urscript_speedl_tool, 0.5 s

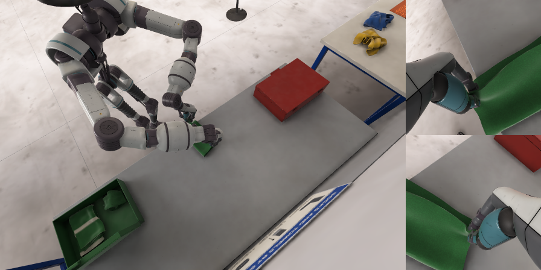R -22 1114 468, -24 96 -17, 70 29 65, 0, tips 21 50 153, 28 67 156, 6 54 151. L -180 1119 636, -21 96 -20, -76 -28 -58, 0, tips 23 -51 154, 33 -66 156, 5 -58 153. Base. Camera 1988, -6 90 42, 100 7 0

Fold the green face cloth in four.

speedl(in_tool([0.004, 0.028, 0.012, -0.19, 0.00, -0.01]), a=5) # right
rq_move(255) # right
set_thumb([0.000, 0.000, 0.000]) # right
set_index([0.000, 0.000, 0.000]) # right
set_middle([0.000, 0.000, 0.000]) # right
speedl(in_tool([-0.007, -0.023, 0.007, 0.21, 0.01, 0.01]), a=5) # left
rq_move(255) # left
set_thumb([0.000, 0.000, 0.000]) # left
set_index([0.000, 0.000, 0.000]) # left
set_middle([0.000, 0.000, 0.000]) # left
set_base([0.000, 0.000, 0.000])
